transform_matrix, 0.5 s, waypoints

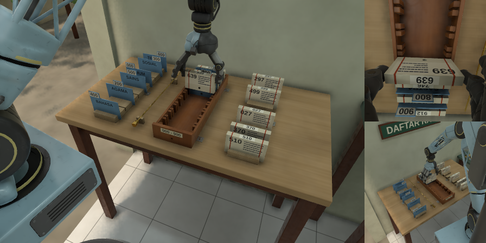R 751 -55 120, 0 1 -100, -13 99 1, 118, tips 0 -73 177, 30 98 175, 0 69 179, -30 95 176. Base. Camera -18 -456 613, 65 41 -64, 52 -85 -2
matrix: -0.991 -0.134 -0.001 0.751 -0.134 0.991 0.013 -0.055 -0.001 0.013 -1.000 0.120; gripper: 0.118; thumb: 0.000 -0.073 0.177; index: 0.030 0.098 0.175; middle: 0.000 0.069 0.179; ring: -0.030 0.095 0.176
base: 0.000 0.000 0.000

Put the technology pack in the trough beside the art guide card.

matrix: -0.991 -0.134 -0.001 0.751 -0.134 0.991 0.013 -0.055 -0.001 0.013 -1.000 0.093; gripper: 0.103; thumb: 0.000 -0.064 0.178; middle: 0.000 0.054 0.180
